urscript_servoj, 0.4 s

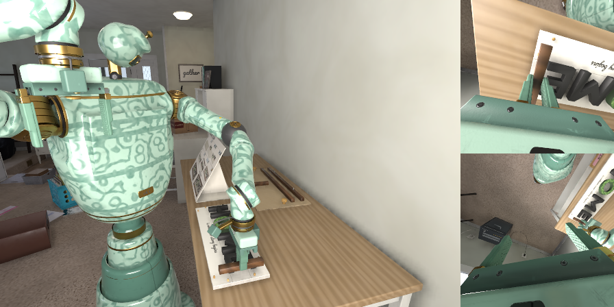R joints 127 58 -84 123 -110 137 -161, 331 -246 459, 0 -1 -100, 0 100 -1, 110. L joints 80 5 -104 58 -120 83 -96, 526 36 61, -1 1 -100, -78 62 1, 17. Torso joints 368. Base. Camera 824 -424 548, -57 77 -29, 81 59 -1
servoj([2.2110, 1.0137, -1.4686, 2.1421, -1.9125, 2.3889, -2.8141]) # right
rq_move(0) # right
servoj([1.3911, 0.0912, -1.8093, 1.0188, -2.0875, 1.4427, -1.6759]) # left
rq_move(215) # left
set_torso([0.368])
set_base([0.000, 0.000, 0.0000])

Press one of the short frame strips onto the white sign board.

servoj([2.2102, 1.0151, -1.4682, 2.1421, -1.9119, 2.3881, -2.8148]) # right
servoj([1.3737, 0.0598, -1.8131, 0.9661, -2.0894, 1.4227, -1.7008]) # left
rq_move(254) # left
set_base([0.000, 0.000, -0.0001])
